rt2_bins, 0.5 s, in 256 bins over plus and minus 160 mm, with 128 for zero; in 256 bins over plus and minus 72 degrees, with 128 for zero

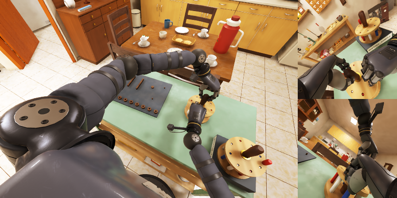R 563 105 91, 70 24 -67, 63 22 74, 0, tips 21 44 80, 17 50 125, 6 44 75, -10 40 66, -23 39 60. L 615 75 156, 0 0 -100, -20 98 -1, 21, tips 23 -30 124, 25 -68 126, 5 -64 125, -10 -43 56, -22 -42 51. Base. Head 39 52. Camera 107 47 673, 48 38 -79, 63 -78 0

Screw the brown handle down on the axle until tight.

0 128 128 128 128 128 128 255 128 128 128 128 127 128 128 128 128 128 128 128 128 128 128 128 128 128 128 128 128 174 135 154 136 131 111 132 127 113 133 128 128 128 128 128 128 128 128 128 128 128
